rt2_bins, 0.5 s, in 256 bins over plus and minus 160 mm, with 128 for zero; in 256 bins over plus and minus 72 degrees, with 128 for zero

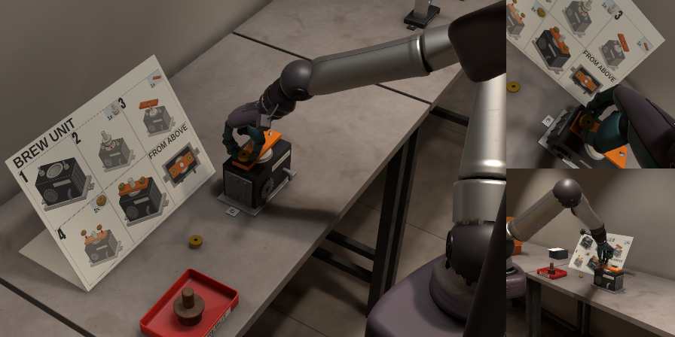R 603 65 133, -1 -1 -100, 90 44 -1, 18, tips 14 31 124, 24 65 125, 6 64 124, -10 40 63, -21 39 56. Base. Camera -382 792 1167, 60 -45 -66, -61 -79 0

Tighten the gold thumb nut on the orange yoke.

0 127 130 128 128 128 54 247 129 133 126 127 126 128 128 126 127 128 129 125 128 129 125 128 128 128
